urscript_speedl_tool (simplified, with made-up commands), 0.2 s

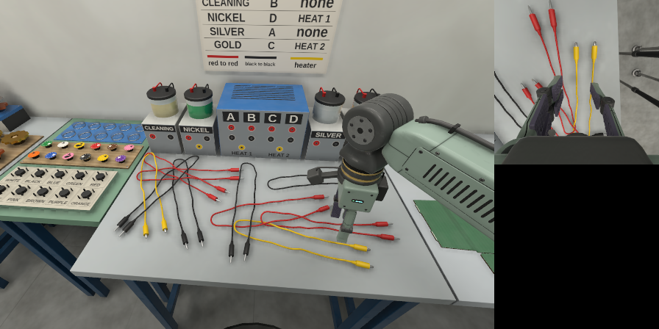R 204 417 282, 7 100 -2, -27 0 -96, 48. Base. Camera 1300, 0 66 75, 100 0 0

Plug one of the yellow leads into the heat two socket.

speedl(in_tool([0.013, 0.002, 0.031, 0.01, 0.01, 0.00]), a=5)
rq_move(153)
set_base([0.000, 0.000, 0.00])
